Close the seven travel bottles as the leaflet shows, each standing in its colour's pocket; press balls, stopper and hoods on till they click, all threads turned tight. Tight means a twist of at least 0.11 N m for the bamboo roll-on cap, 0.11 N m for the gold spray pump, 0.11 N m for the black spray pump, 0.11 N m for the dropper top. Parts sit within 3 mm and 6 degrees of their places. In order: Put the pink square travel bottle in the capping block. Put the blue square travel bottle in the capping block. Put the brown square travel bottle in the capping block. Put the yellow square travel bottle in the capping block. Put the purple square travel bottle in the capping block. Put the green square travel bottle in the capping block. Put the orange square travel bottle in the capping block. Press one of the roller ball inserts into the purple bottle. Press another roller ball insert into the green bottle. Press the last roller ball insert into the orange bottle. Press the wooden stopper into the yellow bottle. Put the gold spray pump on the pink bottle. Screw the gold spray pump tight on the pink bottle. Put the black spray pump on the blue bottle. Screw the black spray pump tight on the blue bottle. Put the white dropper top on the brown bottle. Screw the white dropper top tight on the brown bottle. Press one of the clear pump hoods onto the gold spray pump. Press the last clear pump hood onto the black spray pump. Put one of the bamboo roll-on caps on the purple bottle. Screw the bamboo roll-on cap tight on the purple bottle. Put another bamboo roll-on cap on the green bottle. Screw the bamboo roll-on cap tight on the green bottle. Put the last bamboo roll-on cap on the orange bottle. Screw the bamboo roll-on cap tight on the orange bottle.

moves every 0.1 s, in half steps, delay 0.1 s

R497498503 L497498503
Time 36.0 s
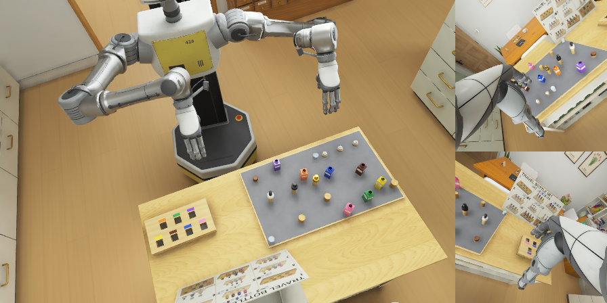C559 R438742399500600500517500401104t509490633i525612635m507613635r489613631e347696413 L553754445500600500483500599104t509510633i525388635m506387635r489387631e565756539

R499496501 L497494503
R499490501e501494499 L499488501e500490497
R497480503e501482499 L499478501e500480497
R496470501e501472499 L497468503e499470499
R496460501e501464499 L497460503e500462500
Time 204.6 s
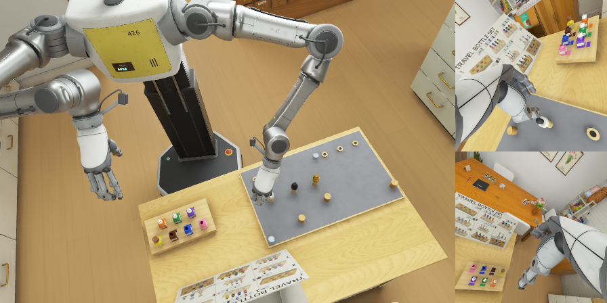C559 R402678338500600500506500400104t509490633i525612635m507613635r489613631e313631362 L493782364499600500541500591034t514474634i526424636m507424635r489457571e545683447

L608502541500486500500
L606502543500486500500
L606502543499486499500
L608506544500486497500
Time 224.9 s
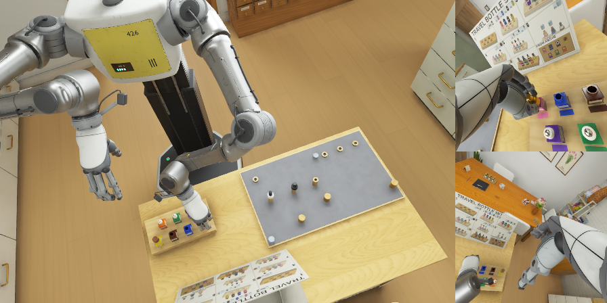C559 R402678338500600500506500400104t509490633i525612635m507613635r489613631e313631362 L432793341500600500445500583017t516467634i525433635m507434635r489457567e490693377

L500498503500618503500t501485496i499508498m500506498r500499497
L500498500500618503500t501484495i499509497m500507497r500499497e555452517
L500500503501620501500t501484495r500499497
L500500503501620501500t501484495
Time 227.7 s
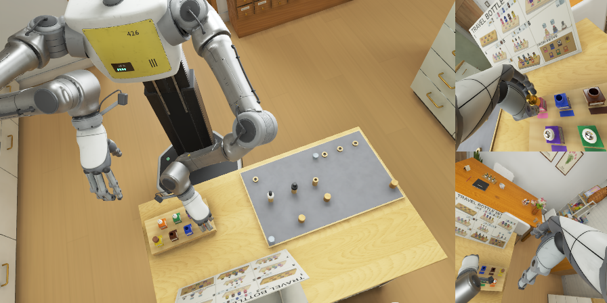C559 R402678338500600500506500400104t509490633i525612635m507613635r489613631e313631362 L432793341498600500430499571023t515469634i526429635m507429635r489456571e489697378

Lt500501500i500499500m500504500
L500498503500496497500m500504500
L500498503m500505500
Lt500496499i500502500m500500499
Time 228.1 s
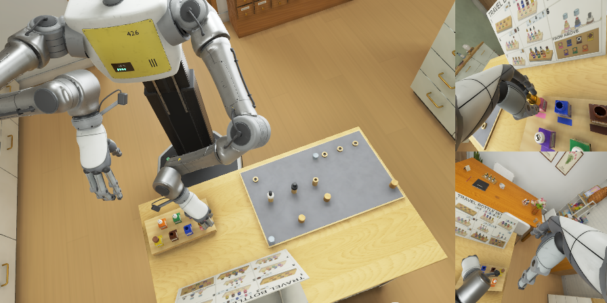C559 R402678338500600500506500400104t509490633i525612635m507613635r489613631e313631362 L432793342499600500417499556021t515469634i526430635m507434635r489456572e485699377

L499498501499504499500t501490498i500504499m500501499r500500497
L499498501499528499500t501490498
L499500501500558500500t501492498i499504499m500503499r500500497e527472499
L501500501500586500500t500492498i499505499m500505498r500500497
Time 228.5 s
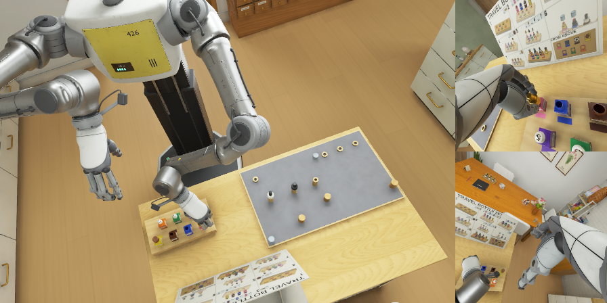C559 R402678338500600500506500400104t509490633i525612635m507613635r489613631e313631362 L432793342500600500421500561018t516466634i526431635m507434635r489456569e485699377

L501500501500606503500t500490497i499506498r500500497e558446506
L503500503500614503500t501488497i499507498m500505498r500500497e561440509
L501500501501618501500t501486496i499507498m499506498r500499497
L500500503501618501500t501485495i499508498m499506497r500499497e555452517
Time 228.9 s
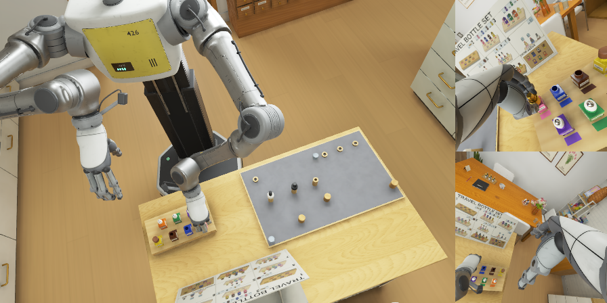C559 R402678338500600500506500400104t509490633i525612635m507613635r489613631e313631362 L432793341500600500479500598017t516466634i525431635m507435635r489456566e495688378

L500500503500618503500t501485495r500499497e548462518
L500500503500618503500t501485496r500499497
L500500503501618501500t501485496m500505498
L501500504503618500500t501485495r500499499
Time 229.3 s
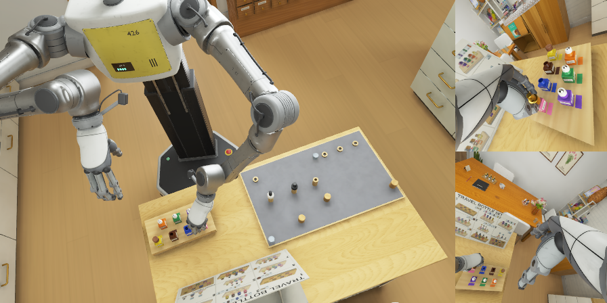C559 R402678338500600500506500400104t509490633i525612635m507613635r489613631e313631362 L432793341500600499558500581016t516466634i526431635m506436634r489455562e505680381

L504500504503618500500t500485495
L506502503501618501500t500485495
L503502503501616501500t500488496i499507498m500504498
L497500503503602500500t500496499i500503499m500502499
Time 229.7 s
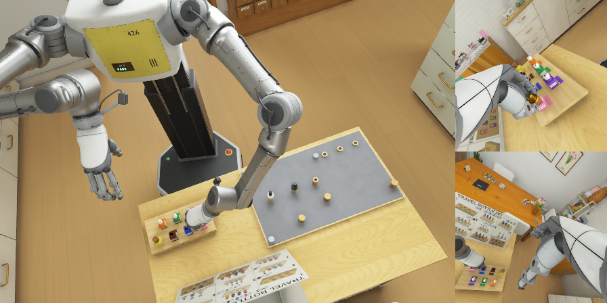C559 R402678338500600500505500400104t509490633i525612635m507613635r489613631e313631362 L432793341501600499599499511016t516465634i526431635m506436634r489454560e507688385

L499500501503580500500t500501500i500501500m500501500
L500500503503524500500i500499500m500499500
L501500504501464499500t500501500
L501500504501418499500i500499500m500499500
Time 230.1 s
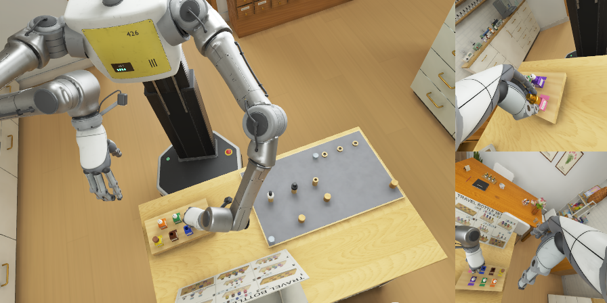C559 R402678337500600500506500400104t509490633i525612635m507613635r489613631e313630362 L432794341499600500592501460019t516467634i526430635m506435634r489454560e498692381

L501498504500394500500t500502500i500497500m500497500
L500496503499384501500t500502500m500497500
L496496501499382501500
L493496501499382501500i500501500e483446470
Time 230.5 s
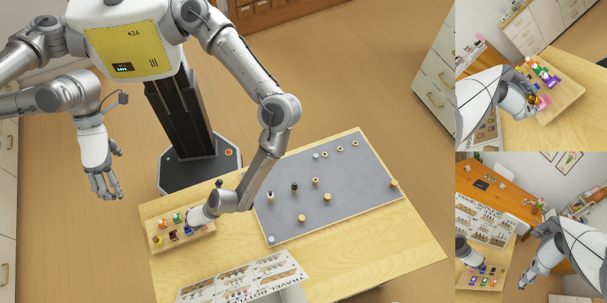C559 R402678338500600500506500400104t509490633i525612635m507613635r489613631e313630362 L433794342500600501596499526024t515469634i526427635m506431634r489454560e508688386

L496496501499382501500t500501500i500501500m500498500r500502505
L501498501499380499500
L503498503499380499500r500501504
L503498506499382496500
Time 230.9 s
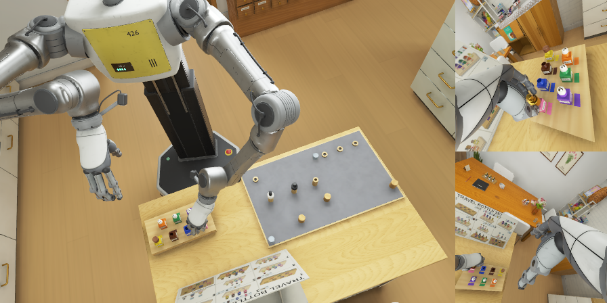C559 R402678338500600500505500400104t509490633i525612635m507613635r489613631e313631362 L432793341498600501545500589026t515470634i526428635m506429634r489456564e503680380

L501500507499382496500
L500500506499382496500r500500501e438568490
L498500504500384497500t500499500i500501500m501500501r500501506e432562489
L498498504500396497500t501496500i500504500m501503501
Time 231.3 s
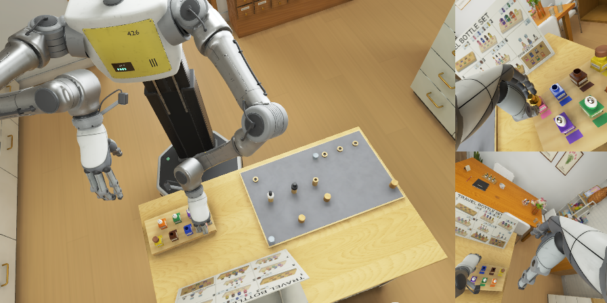C559 R402678338500600500506500400104t509490633i525612635m507613635r489613631e313631362 L433793341498600500464499593026t515471634i526428635m506429634r489456566e495691379

L497498506502416496500i500504500e445544494
L498498504500448494500t501496500i500505500m500505500
L498498504499478496500t500501500i499500500m500505500
L500498503m500506500
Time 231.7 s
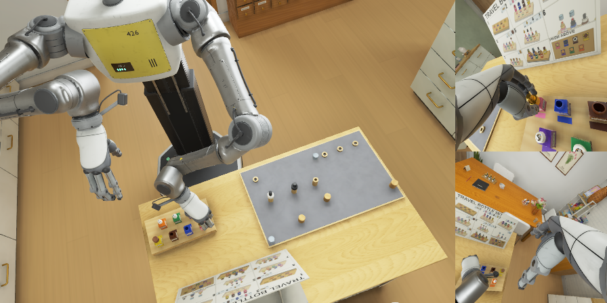C559 R402678338500600500506500400104t509490633i525612635m507613635r489613631e313631362 L432793342499600500418499557020t516468634i526432635m507432636r489457572e486700378

Lt500496499i499502499m500501499r500500499
Lt501487497i500506499m499502498r500500497
Lt501487497
L499498501500512500500t501488497i499506499m499505498r500500497
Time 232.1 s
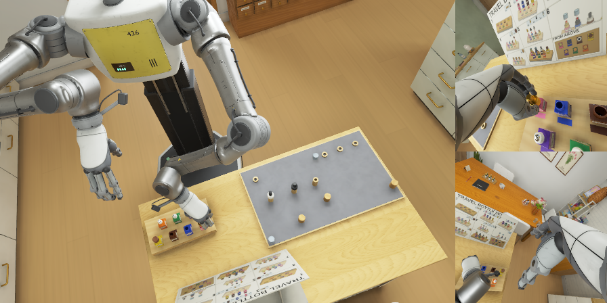C559 R402678338500600500506500400104t509490633i525612635m507613635r489613631e313631362 L432793342500600500417500556018t516468634i525432635m507434635r489457570e485700378

L499498501500540500500t501489497i499507498m500505498r500500497
L501500501500570500500t501489497r500500497e535464500
L501500501500594500500t501487497i499508498m500506498r500500497
L501500501501610501500t501485496i498509498r500499497e558442506
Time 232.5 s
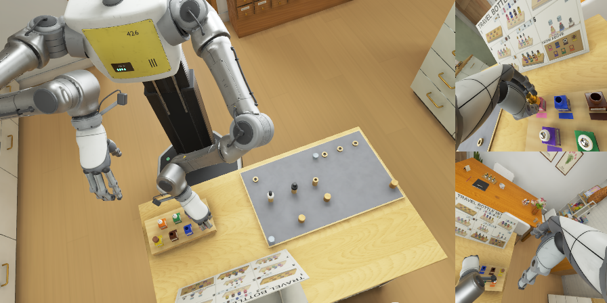C559 R402678338500600500506500400104t509490633i525612635m507613635r489613631e313631362 L432793341500600500434500575017t516467634i526433635m507434635r489456566e488697378

L500500503501618501500t501483495i498509497m500507497r500499497e561438509
L500500503500618503500t501483495r500499497e556444513
L500500503500618503500t501483495
L500498503501618501500t501483495r500499498e547468521
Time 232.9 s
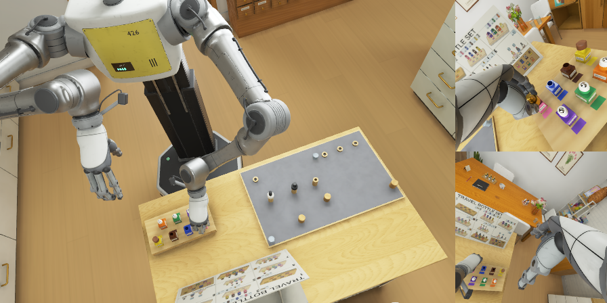C559 R402678338500600500506500400104t509490633i525612635m507613635r489613631e313631362 L432794341501600500508500600016t516467634i525433635m507435635r489455562e499685379

L501500504501618501500t501483495
L501500504501618501500t501483495r500498499
L506500503501618501500t501483495m500506498
L506500503503616500500t501483495
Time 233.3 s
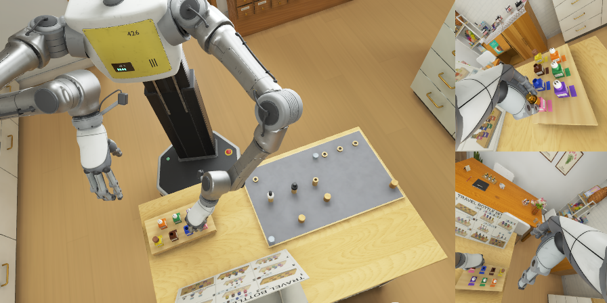C559 R402678338500600500505500400104t509490633i525612635m507613635r489613631e313631362 L431794342501600499580500561016t516467634i525433635m507435635r489454560e507682383

L503500503503616500500t501483495
L500500503503612500500t501490497i499506498m499504498
L500500503503598500500t500499500i500501500m500501500
L500500503503560500500t500501500i500499500m500499500
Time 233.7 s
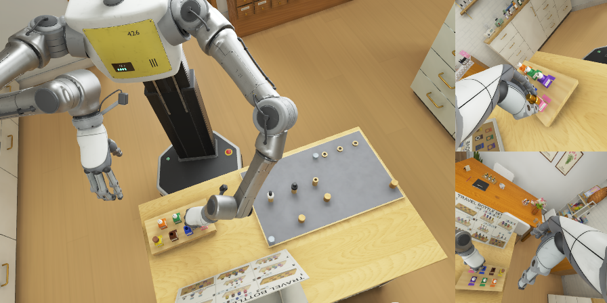C559 R402678338500600500505500400104t509490633i525612635m507613635r489613631e313631362 L432794342500600499599500483017t516467634i525433635m507435635r489453560e502690383

L500500503503498500500
L501500504501442499500t500501500i500499500m500499500
L501498504500406500500i500499500m500499500
L500496503500390500500t499504500i500496500m500496500
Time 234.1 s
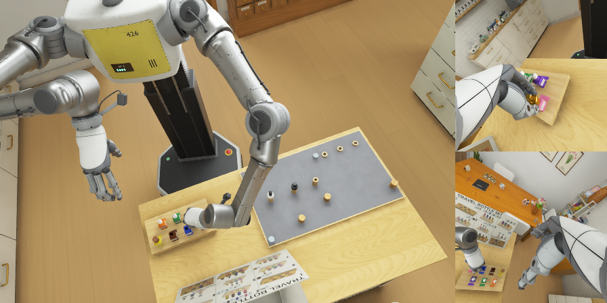C559 R402678338500600500506500400104t509490633i525612635m507613635r489613631e313631362 L432794342500600500597500476020t515469634i526432635m507433635r489453560e501691382

L500498503499382501500
L496496501499382501500t500502500i500498500
L494496500499382501500t500499500m500498500r500502503
L496494498497382500500m500498500r500503507
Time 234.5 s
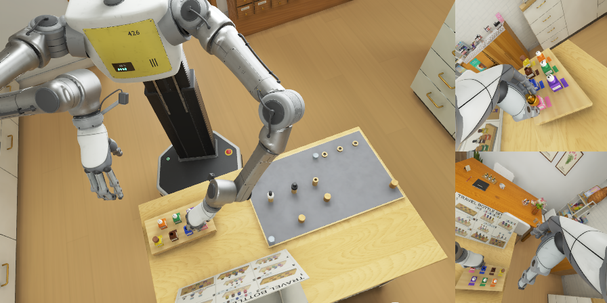C559 R402678338500600500505500400104t509490633i525612635m507613635r489613631e313631362 L432794342500600501585500553028t515472634i526428635m507429635r489453560e508684384

L501498501499382499500r500503507
L504498504499382499500r500501506e453528479
L503500506499382496500r500500503
L500500506499382496500e435554481
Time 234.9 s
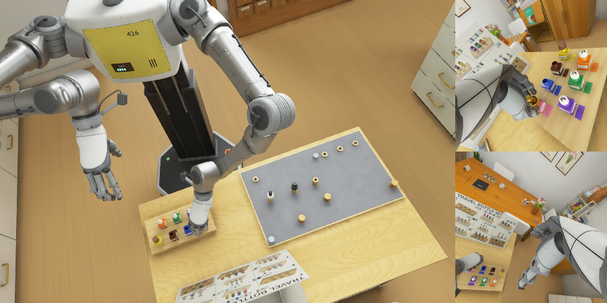C559 R402678338500600500505500400104t509490633i525612635m507613635r489613631e313631362 L432794341498600501517500599028t515471634i526428635m507427635r489457568e500682379

L497500506499382496500
L497498506499388496500t501496500i500503500m500503500r500500502e434556488
L498498504502402496500t501494500i500505500m500505500
L498498504502428496500i500505500m500505500
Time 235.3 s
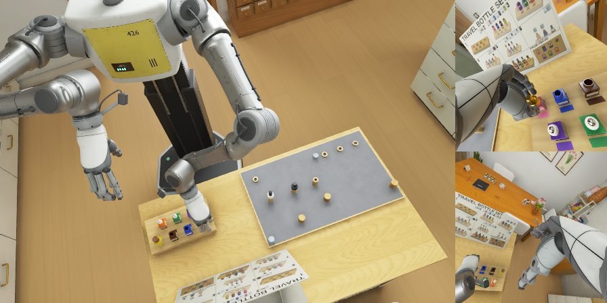C559 R402678338500600500506500400104t509490633i525612635m507613635r489613631e313631362 L432794342498600500440499580026t515470634i526429635m507428635r489456570e489693377

L498498504500462497500i500505500m500505500
Lt500500499i500500499m500505500
Lt501493498i499503499m500502499
Lt502486496i499505498m500504497r500500497
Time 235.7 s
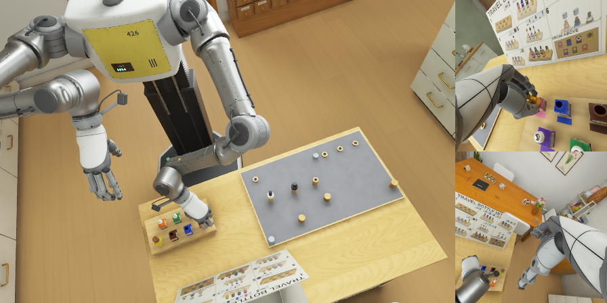C559 R402678338500600500506500400104t509490633i525612635m507613635r489613631e313631362 L432794342499600500417500556019t515469635i526433636m507433636r489456571e484698377

L499498501500510500500t502485496i499506498e499490496
L499498501500538500500t501486497m499505498r500500497e511476495
L501498501499570499500t501487497i499507498r500500497
L501498501500596500500t501486496i499508498m500506498r500500497e547456503
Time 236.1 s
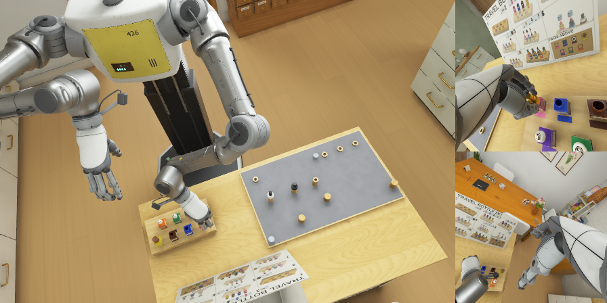C559 R402678338500600500505500400104t509490633i525612635m507613635r489613631e313630362 L432794342500600500424500565017t516466634i526432635m507433635r489456568e485696376

L501500501500610500500t501485495i498509498r500500497e555446506
L501498501501616501500t501483494i498510497m500507497r500499497e559442510
L501498501500618503500t501483495r500499497e559448516
L500500503500618503500t501483495r500499497
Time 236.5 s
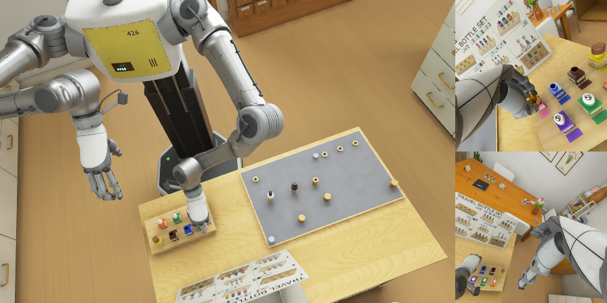C559 R402678338500600500506500400104t509490633i525612635m507613635r489613631e313631362 L432794342501600500487500599017t516466634i526432635m507433635r489456564e495686377

L500498503500620503500t501483495e550476524
L500498503501620501500t501483495r500499498
L501500504503618500500t501483494
L506500503503616500500t501483494r500499499
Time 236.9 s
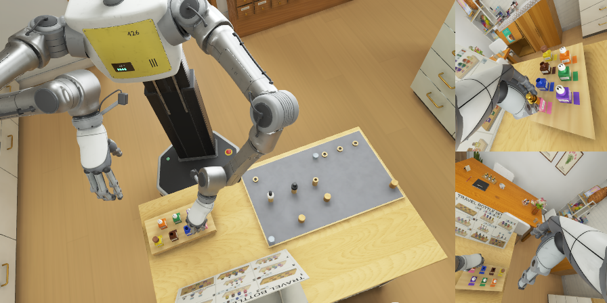C559 R402678338500600500506500400104t509490633i525612635m507613635r489613631e313631362 L431794342500600499565500576016t516466634i526433635m507434635r489455561e504680381

L507500502501616501500t501483494
L504500502501616501500t501483495
L500500503501612501500t500490497i499506498m500504498
L499500501503596500500t500498500i500501500m500501500
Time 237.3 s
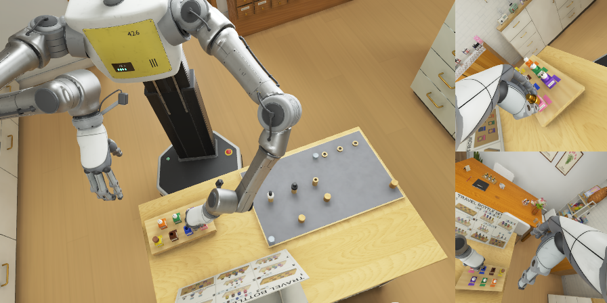C559 R402678338500600500505500400104t509490633i525612635m507613635r489613631e313631362 L432794342501600499600499503016t516466634i526433635m507434635r489454560e506691386

L499498501503560500500t500501500i500499500m500499500
L500498503501498499500
L501498504501444499500i500499500m500499500
L501498504500406500500t500500499i500499500m500499500
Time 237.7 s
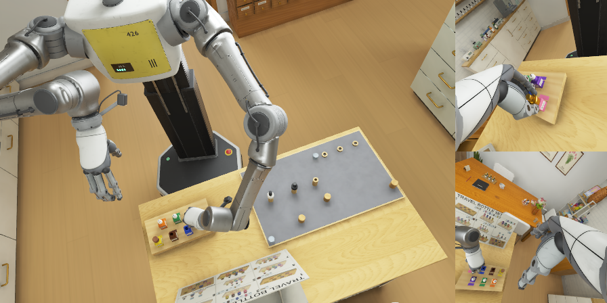C559 R402678337500600500506500400104t509490633i525612635m507613635r489613631e313631362 L432794342500600500593500463020t516468634i526431635m507432635r489454560e499693382

L500498503499388501500t500503500i500496500m500496500
L500498503499382501500i500497500
L494496500499382501500
L492494500499382501500r500502504e462436454
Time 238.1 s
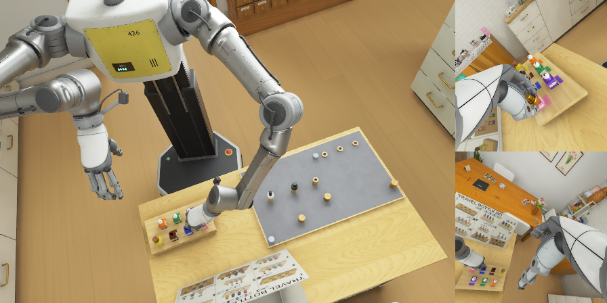C559 R402678338500600500506500400104t509490633i525612635m507613635r489613631e313631362 L433794342501600501594499535025t515470634i526428635m507429635r489454560e509688386

L496494498497382503500r500501506
L504498504499382499500r500501506
L505500506499382496500r500501505
L503500506499382496500e447546481
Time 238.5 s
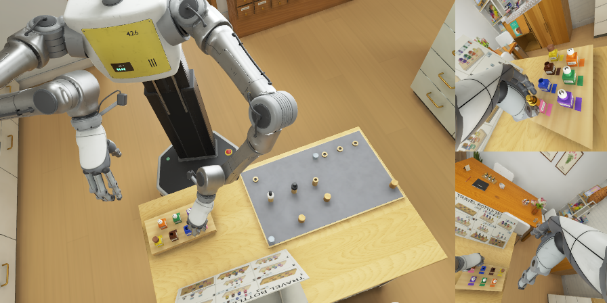C559 R402678338500600500505500400104t509490633i525612635m507613635r489613631e313630362 L431794341498600501537500593027t515471634i526428635m507428635r489455566e502680379

L500500506500382497500r500501502
L498498504499382496500m500499500r500500502e435558487
L498500504500388494500t500497500i499503500m500502500r500500503
L498498504500404494500t501495500i499505500m500504500e441548493
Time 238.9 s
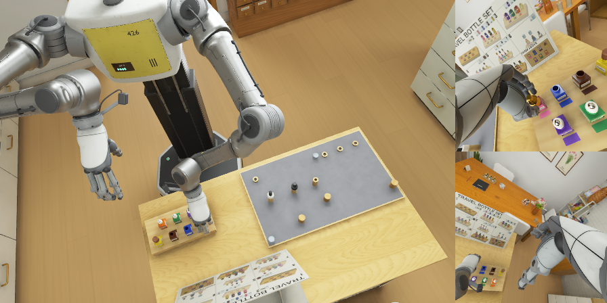C559 R402678338500600500506500400104t509490633i525612635m507613635r489613631e313630362 L432794342498600500456499590027t515471634i526428635m507428635r489456569e492690377

L497498506500428497500i500505500m500504500
L498498504500462497500t501496500i500505500m500504500
L500498503500486497500t500501500i500500499m500504500
Lm500504501
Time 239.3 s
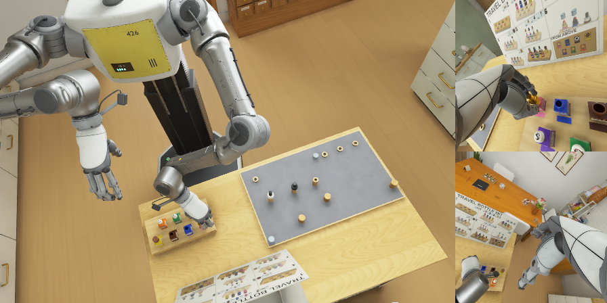C559 R402678338500600500506500400104t509490633i525612635m507613635r489613631e313630362 L432794342499600500417499556020t515468634i526432636m507432635r489456572e484698377

Li500499500m500505500
L499498501500508500500t500498500m500501500
L499500501500528500500t501490498i499503499m500502498r500500499e510484496
L500500500500552500500t502484496i499506498m500505497r500500497
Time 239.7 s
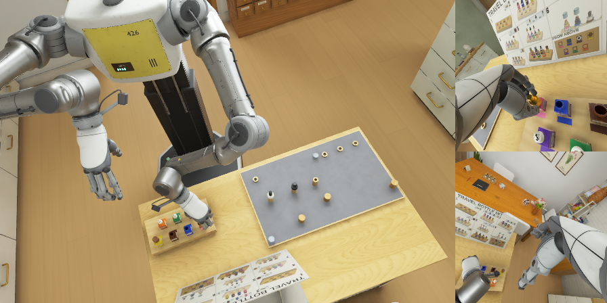C559 R402678338500600500506500400104t509490633i525612635m507613635r489613631e313630362 L432794342500600500418500557020t515470635i526431636m507436636r489456572e484698377

L501500501500574500500t501483495i499507498m500507497e533464500
L501500501500582500500t501482494i499509497m499509496r500500497
L501500501499582501500t502479493i498511497m499510496r500500497e541462505
L500500503500576503500t502476491i498512496m499512494r500500497
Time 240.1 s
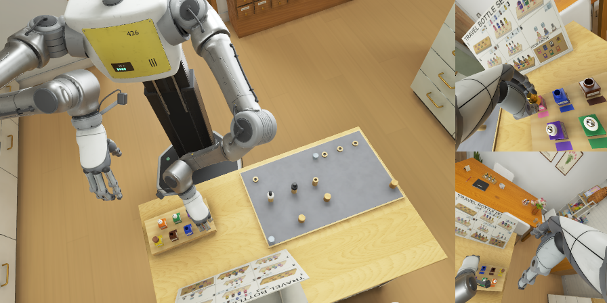C559 R402678338500600500506500400104t509490633i525612635m507613635r489613631e313630362 L432794342501600500452500588016t516466634i526432635m507436635r489456568e490691376

L500500503501574501500t502473490i498514495m500512494r500500497e537464507
L500500503501574501500t503471488i498516494m500514493r500499497
L500500503500574503500t502471488r500499497e531472509
L499498501500574503500t502471488r500499497
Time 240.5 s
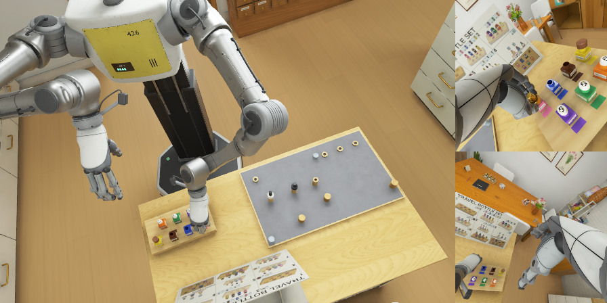C559 R402678338500600500506500400104t509490633i525612635m507613635r489613631e313631362 L432794342501600500504500600015t516465634i526432635m507437635r489456564e497684378

L499498501501574501500t502471488i497515495
L500500503501572501500t502471488r500499498
L500500503501572501500t502471488
L498500504501574501500t502472488r500499499
